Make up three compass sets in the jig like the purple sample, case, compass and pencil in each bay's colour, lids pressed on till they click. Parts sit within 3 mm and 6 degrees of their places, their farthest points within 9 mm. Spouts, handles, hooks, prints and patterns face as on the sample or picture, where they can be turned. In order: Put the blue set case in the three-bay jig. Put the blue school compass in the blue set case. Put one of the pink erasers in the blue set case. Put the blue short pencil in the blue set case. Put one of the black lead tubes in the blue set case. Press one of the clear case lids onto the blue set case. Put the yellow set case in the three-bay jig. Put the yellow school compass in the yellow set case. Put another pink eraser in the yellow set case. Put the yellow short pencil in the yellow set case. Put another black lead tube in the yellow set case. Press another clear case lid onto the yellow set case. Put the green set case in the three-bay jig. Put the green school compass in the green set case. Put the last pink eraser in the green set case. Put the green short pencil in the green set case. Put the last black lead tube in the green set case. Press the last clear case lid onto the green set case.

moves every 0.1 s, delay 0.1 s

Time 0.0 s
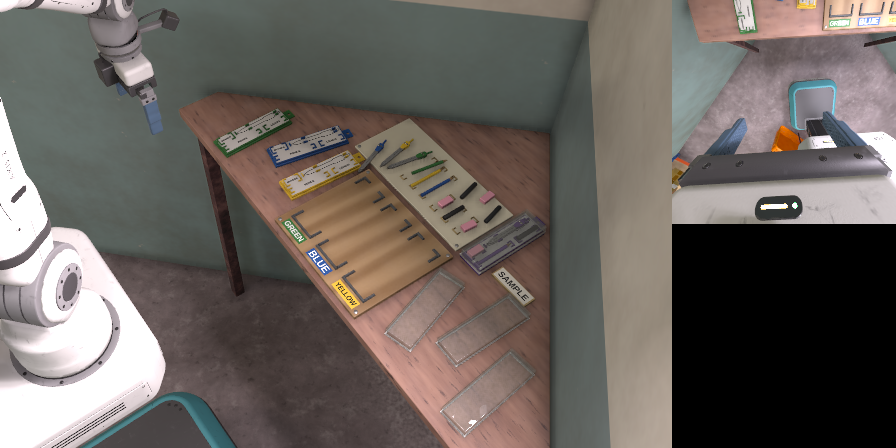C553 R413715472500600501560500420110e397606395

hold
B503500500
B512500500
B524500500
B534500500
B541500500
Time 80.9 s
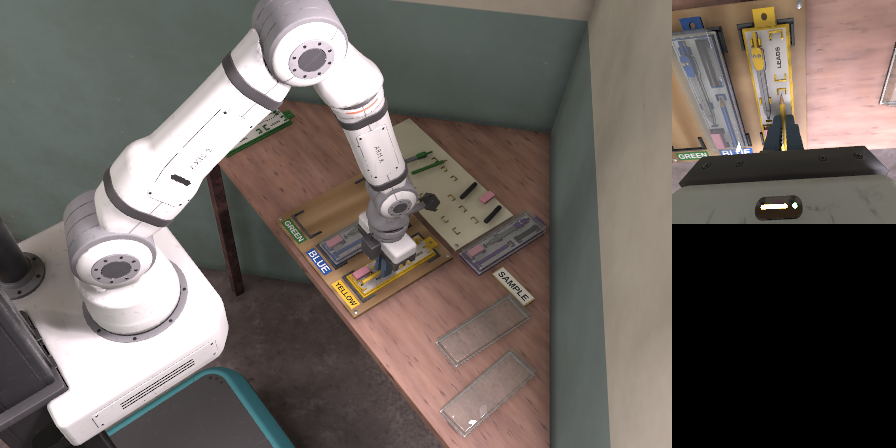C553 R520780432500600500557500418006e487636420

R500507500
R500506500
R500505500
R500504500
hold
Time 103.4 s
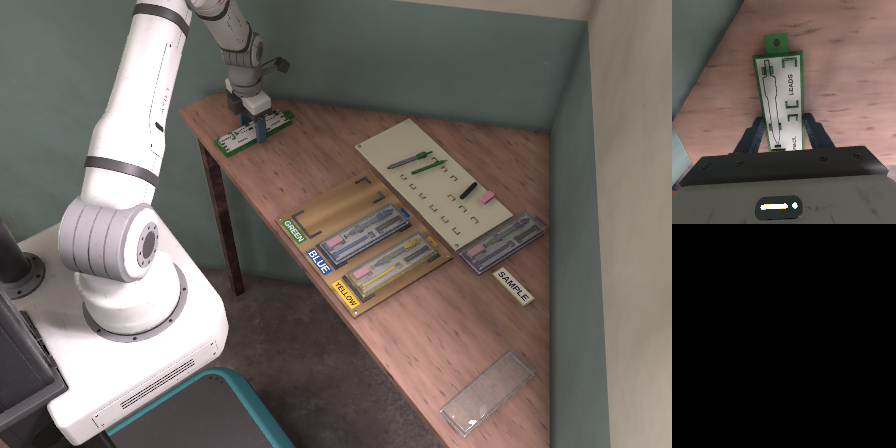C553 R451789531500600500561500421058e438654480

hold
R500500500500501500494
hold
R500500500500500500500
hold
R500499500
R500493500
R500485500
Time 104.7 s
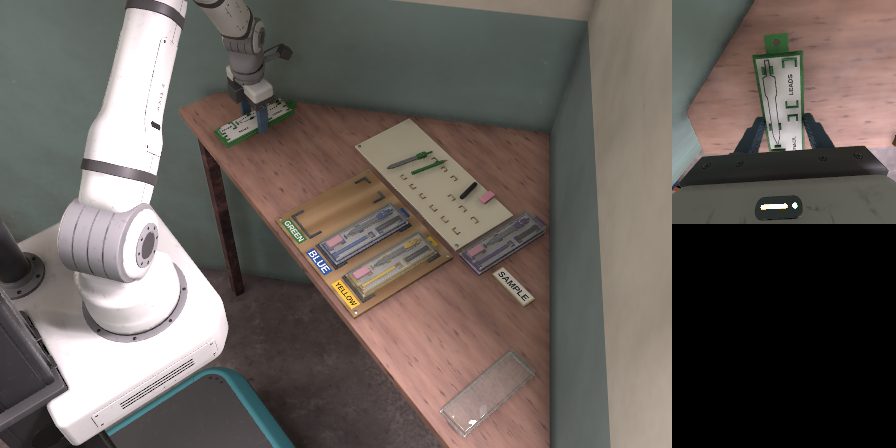C553 R454777527500600500561500420057e438645474

R531496455500501500500
R534500452
R534500451500501500500
R534499451499501500500
R534499451499501500500
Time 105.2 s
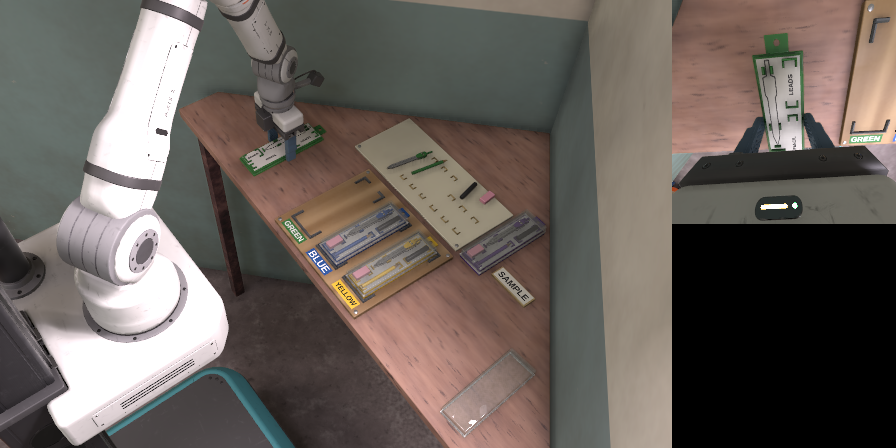C553 R471775503500600501559501419057e449637462

R534501452
R532503454500501500500
R528505460
R522506469500501499500
R514506480499501499500
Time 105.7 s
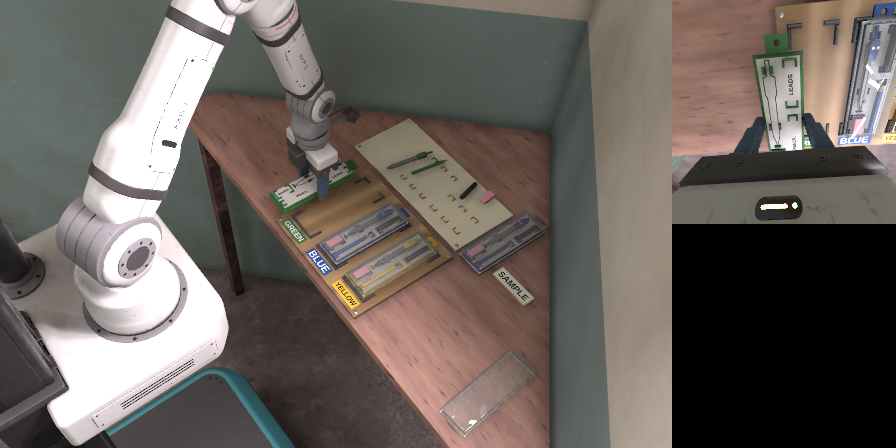C553 R487776480499600501558501419057e462633451

R507505490
hold
R500501499
hold
hold
hold
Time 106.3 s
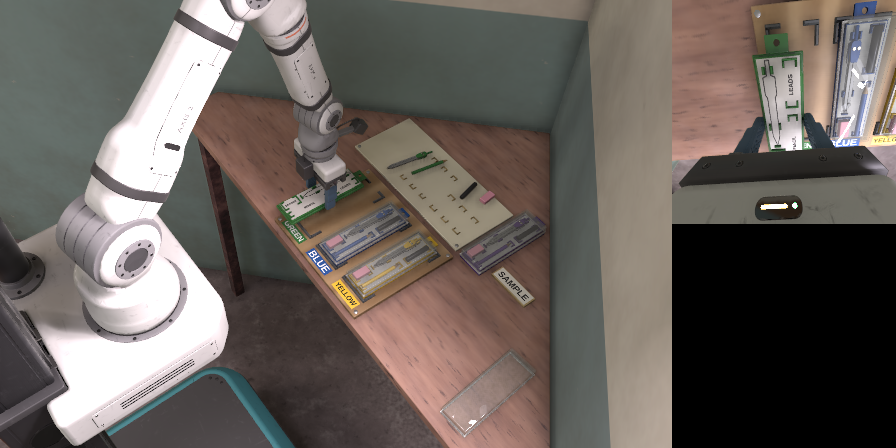C553 R490778476500600500557500418057e465634449

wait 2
R508501500
R517503499
R520507499
R518509500
R512511500
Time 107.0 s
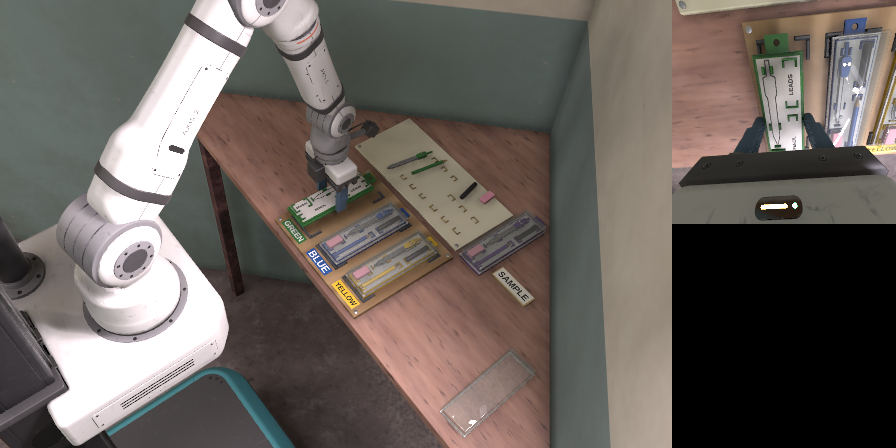C553 R496780476500600500557500418057e469637449

R506512500
R502510500
R500507500
R499505499
R499504499
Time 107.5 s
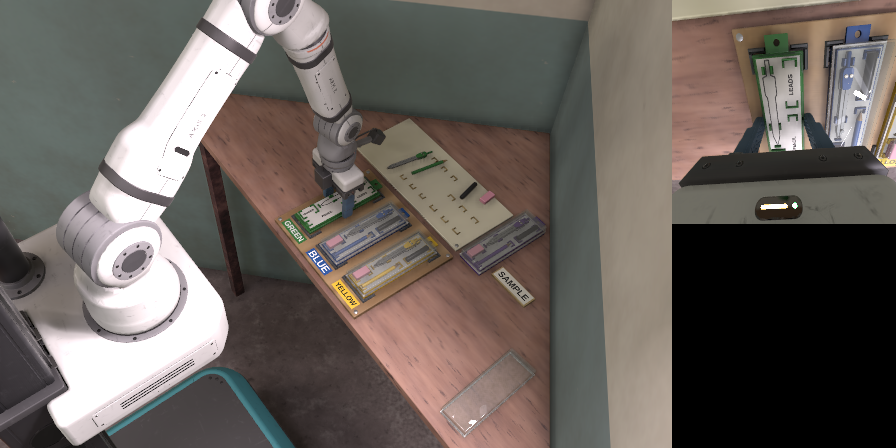C553 R499785476500600500557500418057e472641450

R499503500
hold
R499502499
hold
hold
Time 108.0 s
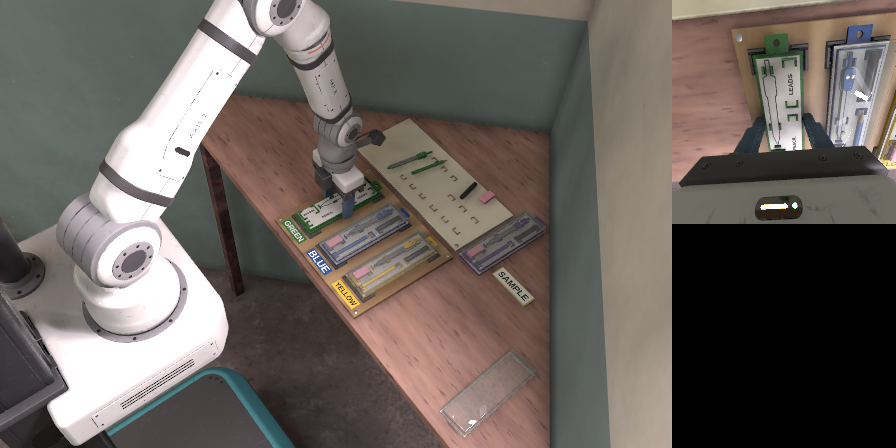C553 R499786476500600500557500418057e473642451

R500501499
R500499500
R500500500
R500501500
hold
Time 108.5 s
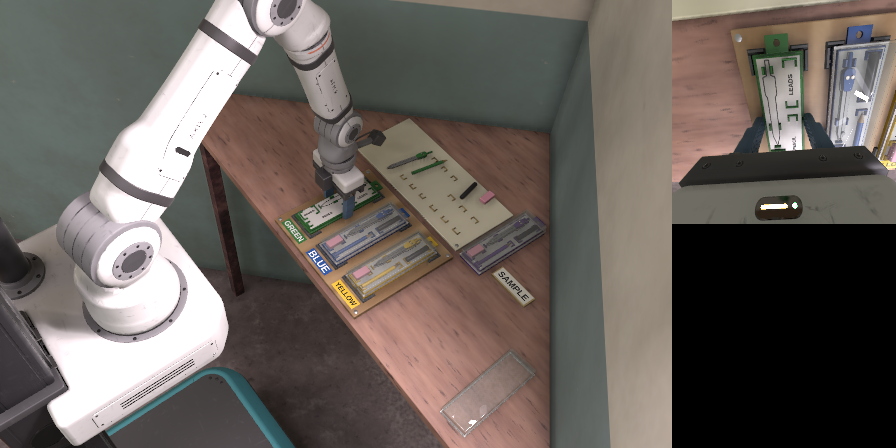C553 R499786476501600500557500418057e473642451

hold
R500501500500500501510
R500501500500500501508
hold
hold
R500499500
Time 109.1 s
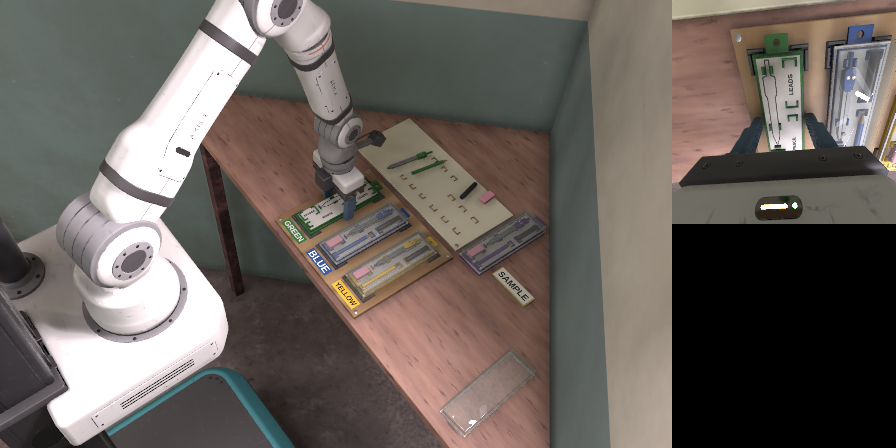C553 R499787476500600500557500418065e473642451

R500493500
R500487500
R501480501
R505477504
R514478512500502500500
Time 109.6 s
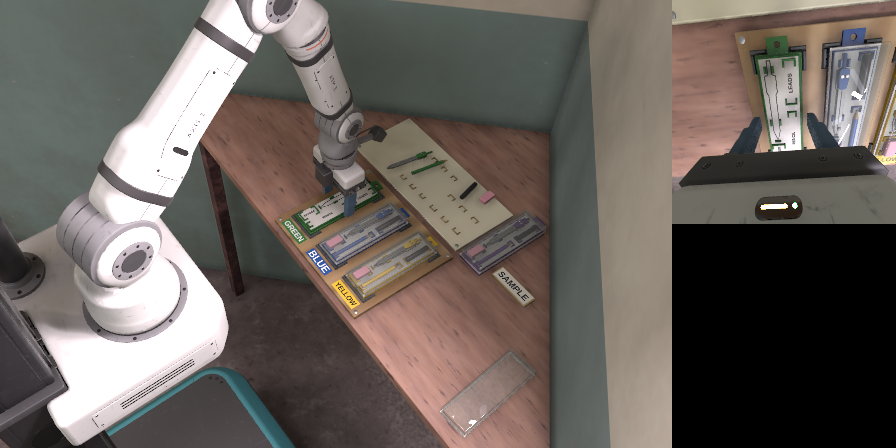C553 R499782476500600500557500418065e471639449

R524484520500503500460
R534492528500504500460
R541498533500505500460
R544500536500505500465
R544501537500505500500
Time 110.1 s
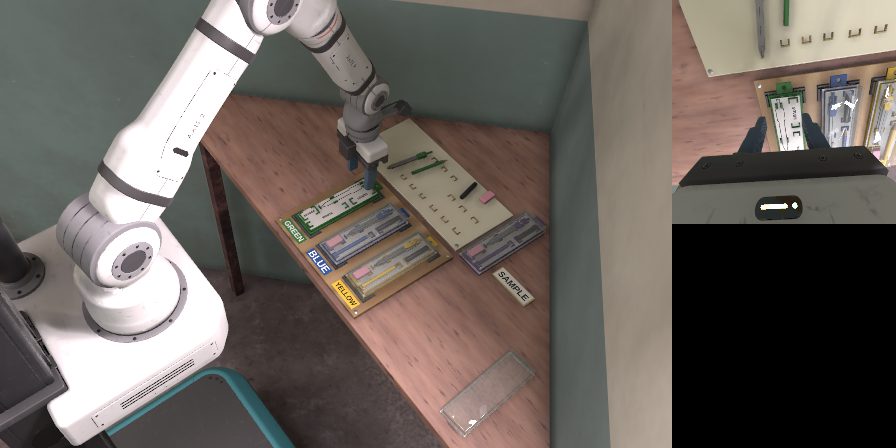C553 R513775487500600500553500415046e473641450

R542503536500505500500
R541505534500505499500
R535508529501504499500
R527510522501504499500
R517509513
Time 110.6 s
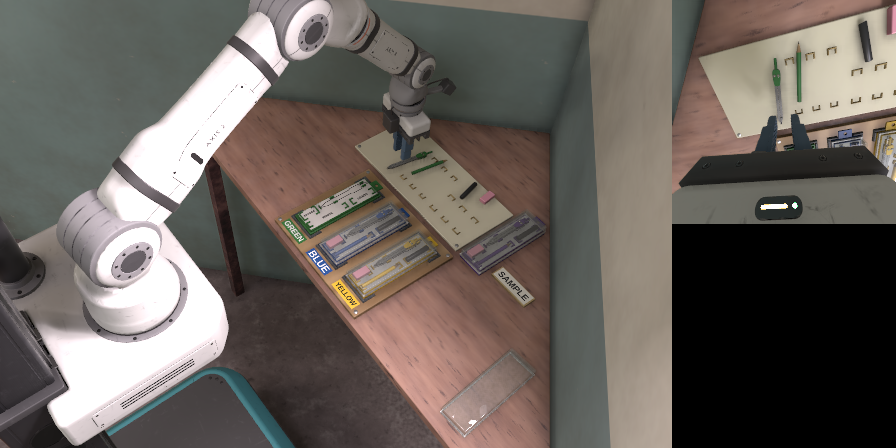C553 R534777505500600500545500411020e482658457

R509506507
R503503503
R501501501
hold
hold
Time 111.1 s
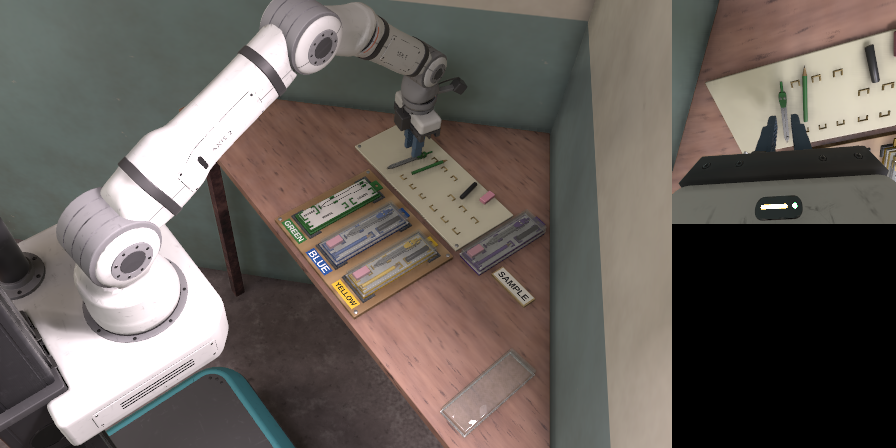C553 R539780509500600500543500410020e485665459

R499505500
R499510500
R499514500
R500515500
R500512500
R500507500
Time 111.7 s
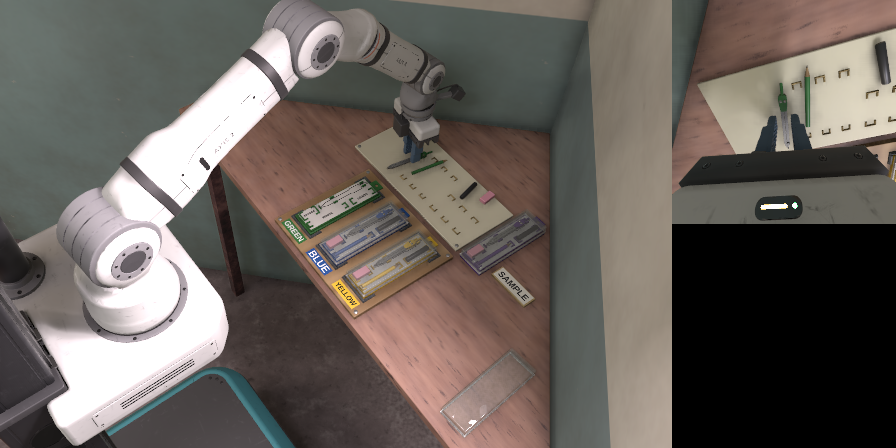C553 R539785509500600500543500410020e485668460

R500503500
hold
hold
R500499500500500500480
hold
hold
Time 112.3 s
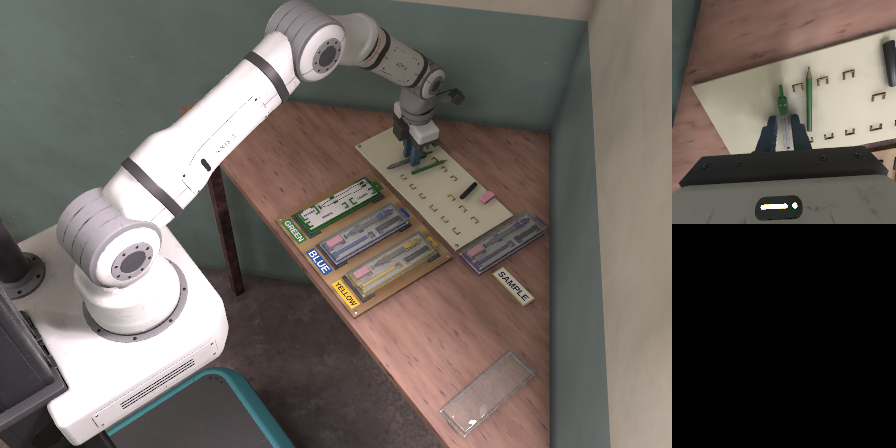C553 R539787509500600500543500410020e486670460

hold
hold
hold
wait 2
R500494500
R499487500
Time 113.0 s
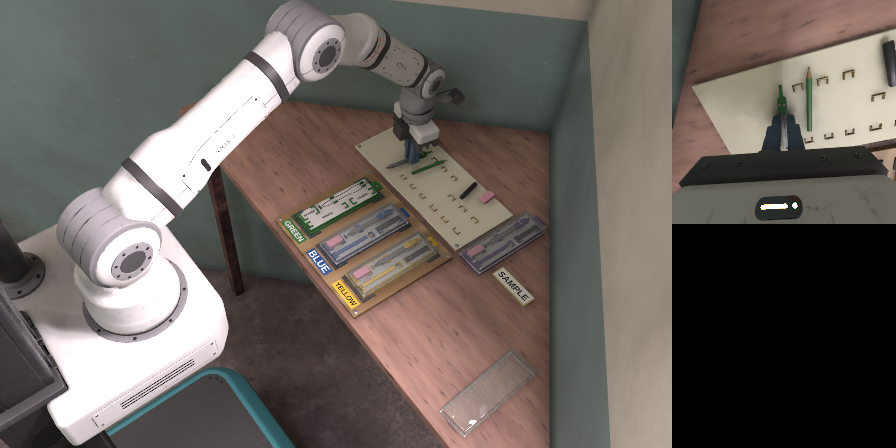C553 R539787509500600500543500410008e486670460

R498479499
R495475496
R488476491500498500500
R479482485500497501500
R470490478500496501500
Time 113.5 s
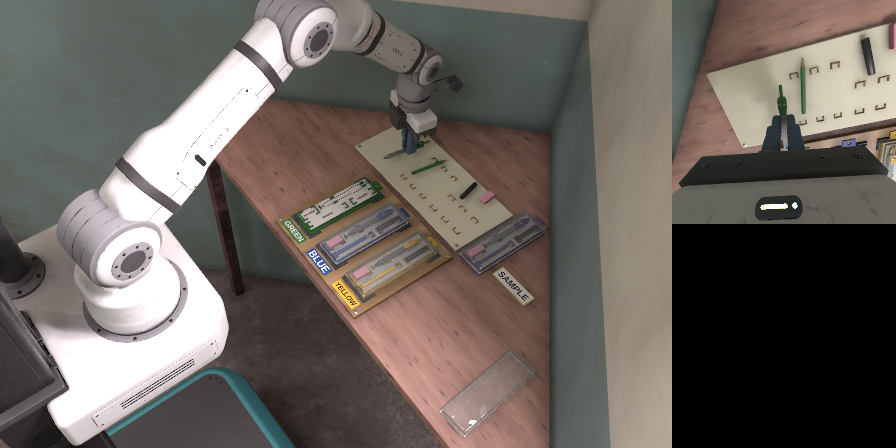C553 R536776507501600500545500411008e483661458

R463496472500495500500
R459499469499495500500
R458499469499495500500
R460502471500495500500
R462505472500495501500
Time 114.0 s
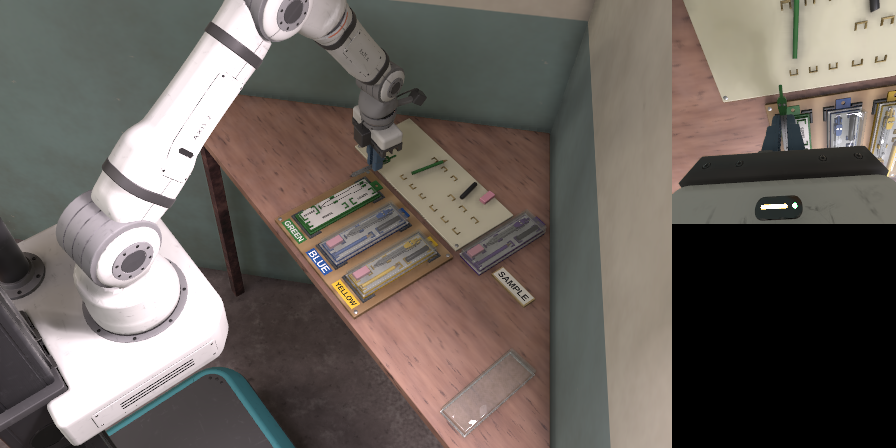C553 R516775492501600500552500415008e475645452

R469508476500496501500
R476509482499497500500
R485509489499498500500
R492507495
R497504498
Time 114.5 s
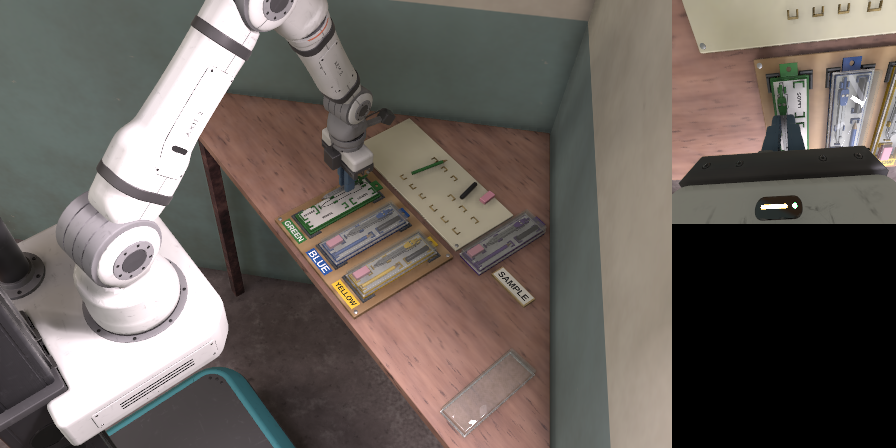C553 R503779483500600500557500418008e471640450

hold
hold
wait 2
R501503500
R501507500
R501508500
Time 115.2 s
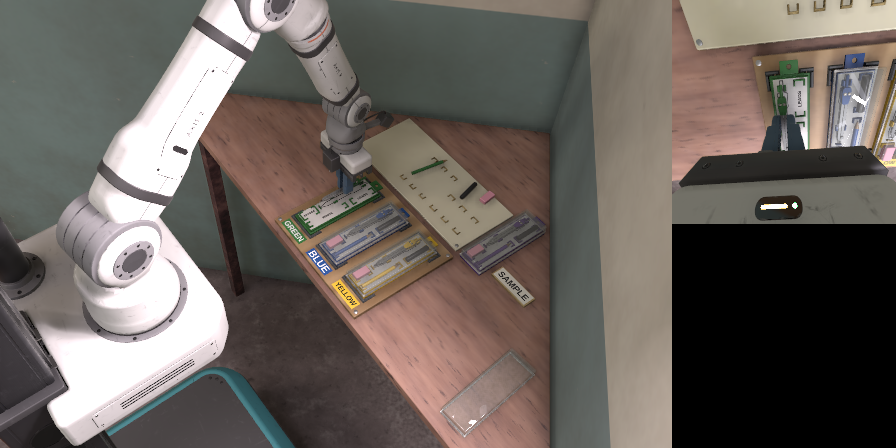C553 R503780482500600500557500418008e471640451

R501506500
R500504500
R500504500
hold
hold
